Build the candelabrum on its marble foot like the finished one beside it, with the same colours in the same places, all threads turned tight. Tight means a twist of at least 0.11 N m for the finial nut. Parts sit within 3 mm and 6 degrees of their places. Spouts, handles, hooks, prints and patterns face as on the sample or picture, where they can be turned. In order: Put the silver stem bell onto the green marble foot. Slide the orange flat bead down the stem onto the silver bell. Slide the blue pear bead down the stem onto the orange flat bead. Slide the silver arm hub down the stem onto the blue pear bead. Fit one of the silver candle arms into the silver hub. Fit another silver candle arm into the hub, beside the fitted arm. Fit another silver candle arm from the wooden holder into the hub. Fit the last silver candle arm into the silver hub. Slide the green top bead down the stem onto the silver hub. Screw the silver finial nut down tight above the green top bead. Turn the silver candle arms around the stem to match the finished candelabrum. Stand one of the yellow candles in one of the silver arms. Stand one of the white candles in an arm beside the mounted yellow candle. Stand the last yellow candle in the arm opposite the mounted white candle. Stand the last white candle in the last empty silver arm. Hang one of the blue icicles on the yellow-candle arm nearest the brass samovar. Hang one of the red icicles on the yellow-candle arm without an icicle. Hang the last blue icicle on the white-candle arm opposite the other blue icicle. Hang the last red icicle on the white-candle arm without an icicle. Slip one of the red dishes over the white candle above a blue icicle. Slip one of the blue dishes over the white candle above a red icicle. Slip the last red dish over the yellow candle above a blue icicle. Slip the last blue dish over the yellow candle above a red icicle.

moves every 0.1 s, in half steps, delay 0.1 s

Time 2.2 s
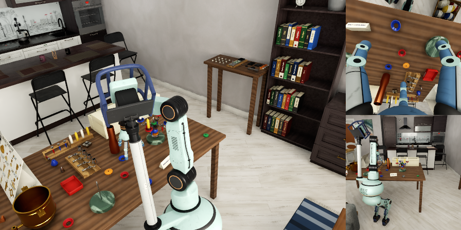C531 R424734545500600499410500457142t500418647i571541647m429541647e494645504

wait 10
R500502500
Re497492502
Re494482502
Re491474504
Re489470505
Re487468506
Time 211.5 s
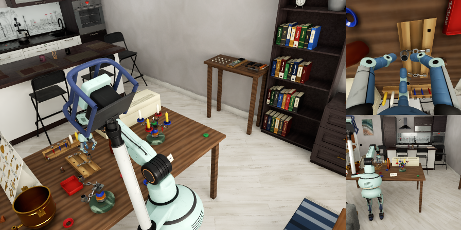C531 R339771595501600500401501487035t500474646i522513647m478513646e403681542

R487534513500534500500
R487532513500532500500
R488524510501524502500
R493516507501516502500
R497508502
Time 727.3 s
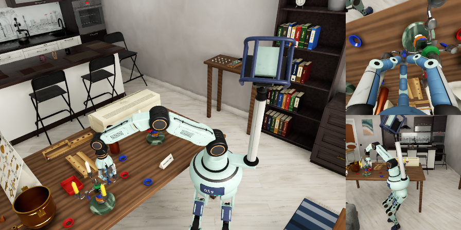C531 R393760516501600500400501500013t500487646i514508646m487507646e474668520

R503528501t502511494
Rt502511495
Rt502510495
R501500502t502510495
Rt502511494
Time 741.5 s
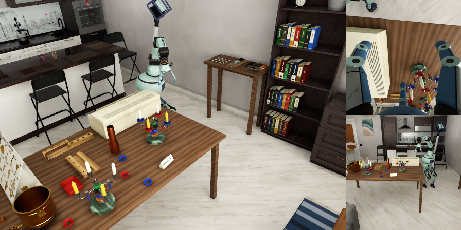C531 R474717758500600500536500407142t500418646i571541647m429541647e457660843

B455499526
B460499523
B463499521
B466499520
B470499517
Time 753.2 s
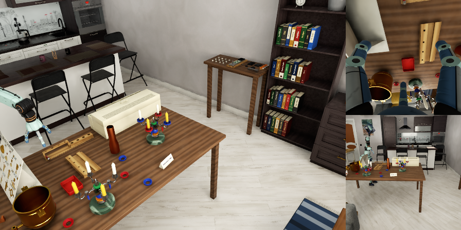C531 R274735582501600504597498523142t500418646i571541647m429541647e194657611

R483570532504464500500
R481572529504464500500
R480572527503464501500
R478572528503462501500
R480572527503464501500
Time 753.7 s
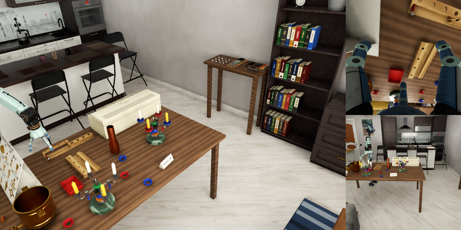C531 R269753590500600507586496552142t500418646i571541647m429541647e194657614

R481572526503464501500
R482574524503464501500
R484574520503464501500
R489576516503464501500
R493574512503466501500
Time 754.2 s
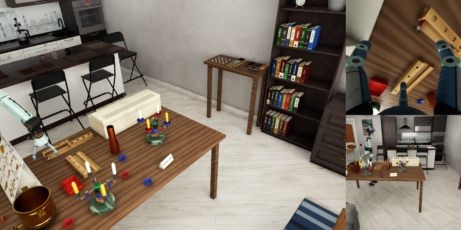C531 R264773596496599509563495578142t500418646i571541647m429541647e198661615

R496570505501470502500
R497554502501476502500
R500536500501484502500
R500516500500492500500
hold
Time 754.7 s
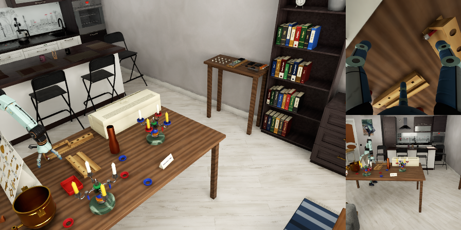C531 R263787597493599510544494590142t500418646i571541647m429541647e204670614

hold
hold
R497518502500502500500
R493536504500504500500
R492542505
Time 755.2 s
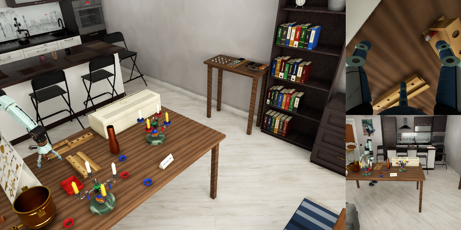C531 R262790598493599510544494589142t500418646i571541647m429541647e205671614

R490540506500502500500
R488534508
R489528509
R493522507
R496516505
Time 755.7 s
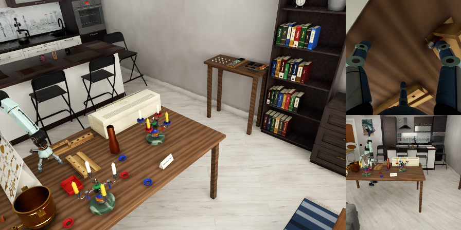C531 R260799600493599510546494589142t500418646i571541647m429541647e207675614

hold
R498502501
hold
hold
R507500493
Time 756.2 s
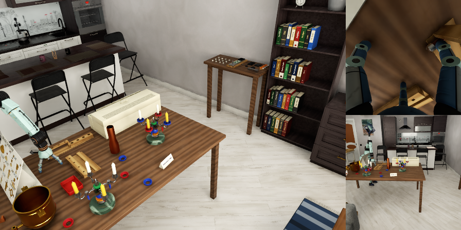C531 R259801600493599510546494589142t500418646i571541647m429541647e208676614

R513500487
R514504484
R514508484
R515506483
R517502482
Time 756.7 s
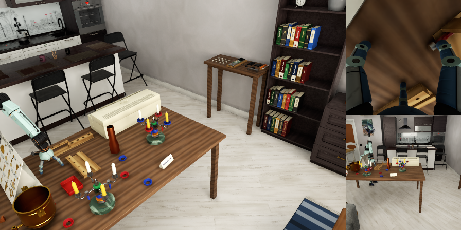C531 R262802597493599510546494589142t500418646i573542646m429541647e209678612

R517502482i498499501
R516502485i497499501
R511500491
hold
Ri497499501
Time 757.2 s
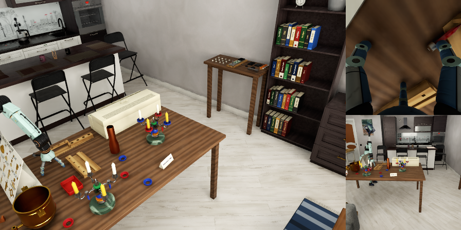C531 R266802593493599510546494589142t500418646i572541646m429541647e210682610

hold
R500498500
R500488500
R498478501i498499501
R499474503i501500500
R499478503t500505500i496497500m505497500
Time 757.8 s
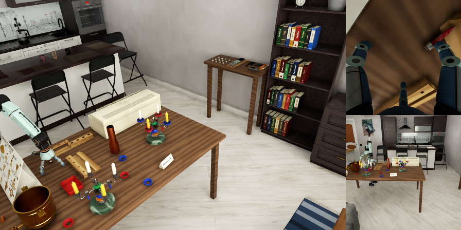C531 R266798593493599510546494589142t500418646i569540647m429541647e210680610

R498488504500494500500t500513500i491494499m511494500
R496496505500486500500t500512500i491494500
R495500508499482498500t500510500i491495499m509495499
R495500508499482498500t500506500i490495500m510495500
R495498508499482498500t500505500i490495500m510494500
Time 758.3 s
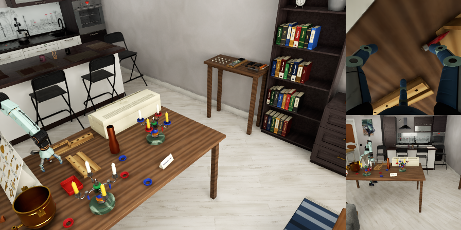C531 R265796595493599509536494593118t500433647i558533647m442534647e208677612

R495500508499482498500t500505500i490494500m511494500
R495500508501482497500t500506500i490494500m510494500
R495500508501482497500t500507500i490494500m510494500
R495498508499482498500t500508500i490494500m510494500
R495498508499484498500t500509500i490494500m510494500
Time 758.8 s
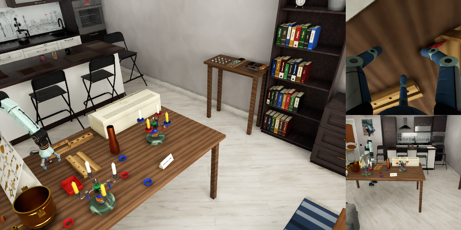C531 R264796597494600507520494598088t500442647i543525647m457525647e208675613

R495500508500484500500t500509500i490494500m510494500
R495500508500482500500t500509500i490494500m510494500
R495500508499482498500t500511500i489494500m510494500
R495500508499482498500t500512500i489494500m511494500
R495500508499484498500t500512500i494497500m509495500
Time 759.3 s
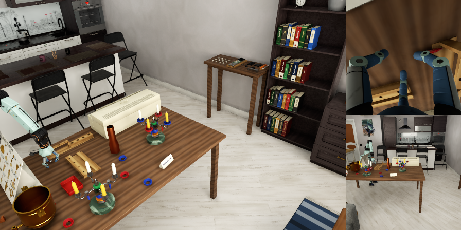C531 R262796599494600506504494600056t500457647i528516647m472516647e207674615

R497498507499484498500t500512500i495497500m505497500
R495498508499482498500t500512500i497498500m503498500
R495500508499482498500t500502499i495497498m504497498
R495500508499482498500t500505498i490494496m510494496
R495500508499482498500t500502499i498499499m502499499
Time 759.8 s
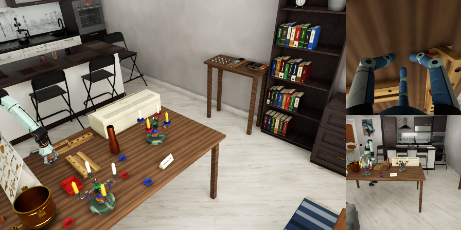C531 R261796601495600504487495599033t500472646i520512646m480511646e206672617

R494500506499482498500t500508498i495497498m505497498
R495500508500484500500t500510497i492495496m508496496
R495498508500484500500t500501501i504502502m495503502
R495498508499482498500i507504503
R495500508499482498500
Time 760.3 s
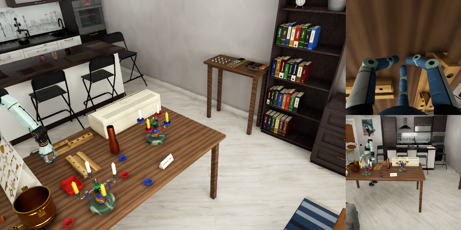C531 R260796602496600503471496596020t500479645i515508644m485508644e206671618

R495500508499482498500t500498501
R495500508499484498500
R495500508501484497500
R495500508501482497500
R495500508499482498500
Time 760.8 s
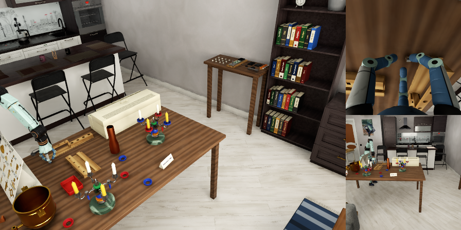C531 R259796604498600502456497590031t500476646i521512646m479512646e205669620

R495498508499482498500
R495498508499482498500
R495500508500482500500
R495500508500484500500
R494500506499484498500
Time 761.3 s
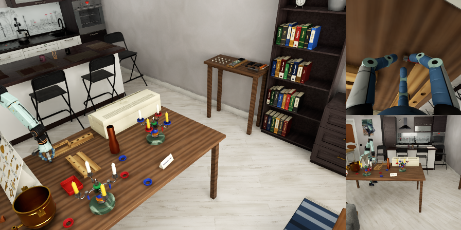C531 R257795607498600501441498581032t500476646i521512646m479512646e204668622

R494500506499482498500
R495500508499482498500
R497498507499484498500
R498498504500490500500
hold
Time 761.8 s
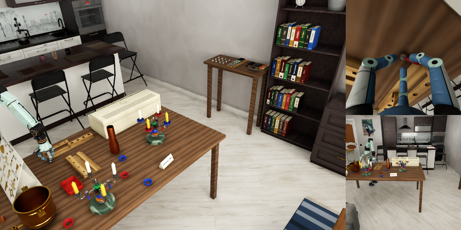C531 R256795608500600500430500571032t500476646i521512646m479512646e203666623

hold
R501512502500498500500
R503522501
R503528501
R503530501
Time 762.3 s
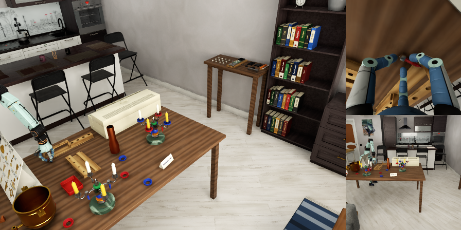C531 R257798608500600500428500570032t500476646i521512646m479512646e204668623

R501524502
R498516501
R500508500
hold
hold
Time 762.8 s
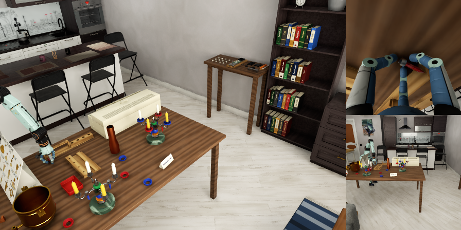C531 R257803609500600500428500570031t500476646i521512646m479512646e206671623

Rt500504500i496498500m504498500
hold
Rt500504500i496498500m504498500
Rt500504500i496498500m504498500
Rt500504500i496498500m504498500
Rt500504500i496498500m504497500
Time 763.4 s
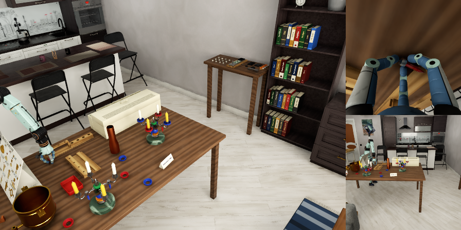C531 R257803609500600500428500570022t500481646i516510646m483510646e206672623

Rt500504500i496497500m504497500
Rt500501499i498498499m502498499
Rt500505497i493496496m507496496
Rt500509495i488493493m512493493
Rt500511495i487493493m513493493
Ri488493493
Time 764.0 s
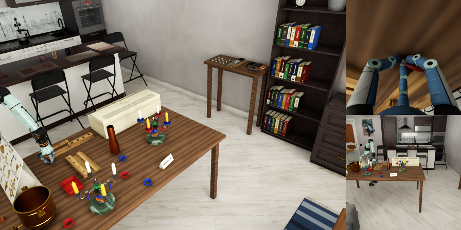C531 R257803609500600500428500570015t500484646i513508646m487508646e206672623

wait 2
R506496494
R513488487
R513480487
R510470489
R506452494
